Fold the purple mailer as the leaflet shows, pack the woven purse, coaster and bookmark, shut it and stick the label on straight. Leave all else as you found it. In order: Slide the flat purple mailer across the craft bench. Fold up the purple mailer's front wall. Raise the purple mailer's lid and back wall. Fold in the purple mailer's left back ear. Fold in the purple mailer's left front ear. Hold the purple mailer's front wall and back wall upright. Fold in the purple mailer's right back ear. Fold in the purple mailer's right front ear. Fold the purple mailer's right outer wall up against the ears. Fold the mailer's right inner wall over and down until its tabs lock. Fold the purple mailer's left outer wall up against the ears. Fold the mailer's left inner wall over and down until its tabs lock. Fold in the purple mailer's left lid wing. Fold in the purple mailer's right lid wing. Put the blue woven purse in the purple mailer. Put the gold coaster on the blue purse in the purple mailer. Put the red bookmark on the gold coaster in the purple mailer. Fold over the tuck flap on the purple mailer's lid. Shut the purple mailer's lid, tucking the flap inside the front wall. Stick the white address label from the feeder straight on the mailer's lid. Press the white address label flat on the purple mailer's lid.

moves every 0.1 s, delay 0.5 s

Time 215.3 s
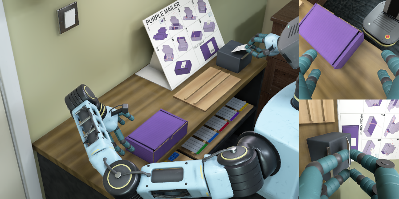C537 R598734645430544556465410527000t519495630i519507630m481507630r481495630e684686558 L481737517556580522502525403100t519558631i519442631m481442631r481558631e485706438

R456498460499500499500 Lt500520492i500480492m500480492r500520492
R445498451499500499500 L501500499500501500500
R439497446499500498500 L501500501500502502500i500488494
R438497443 L502500505501504504500r500506497
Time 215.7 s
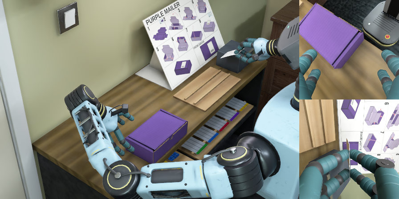C537 R586733635430546554464411528000t519495630i519507630m481507630r481495630e682684560 L481737517556580522503525403100t519558631i519442631m481442631r481558631e485706438

R439498442 L505501510501506507500i500498499
R441498441499500499500 L507501515501509510500m500499500
R444499442 L509502520502512513500
R447499441e437512525 L511502524502514516500
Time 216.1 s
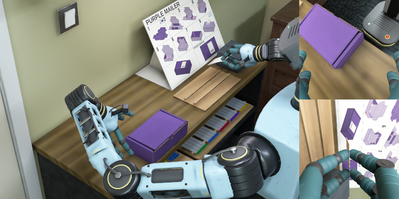C537 R569733620431548554462412530000t519495630i519507630m481507630r481495630e677687566 L481737517556580522501525403112t519577624i519424625m481424625r481576624e485706438

R451500438e436511521 L512502526502515518500
R455500434e431512515 L513502527502516519500e505489526
R459501430e427515508 L512503527502516519500
R462503426e424517501 L512503526502516518500
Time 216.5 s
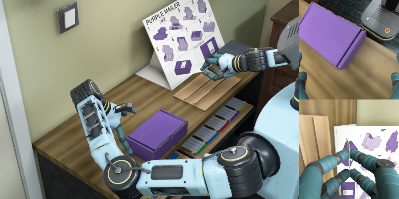C537 R548733601432550553461413531000t519495630i519507630m481507630r481495630e661691576 L483737522549585518489526404112t519578623i519422624m481422624r481578623e485705443

R464504424e421517493 L512503525502515517500
R467504424e422517485 L511502523502514516500
R471504427e427517478 L510502521502513515500
R476503436e438515475 L509501517502511512500
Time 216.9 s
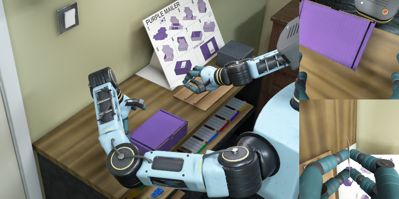C537 R531733580432550553461413531000t519495630i519507630m481507630r481495630e638696582 L486739532533594512466524409112t519578623i519422624m481422624r481578623e487702451

R482502451e454511477 L507501513502508509500
R489502466e470507483 L505500508501505506500
R495501482
L502500502
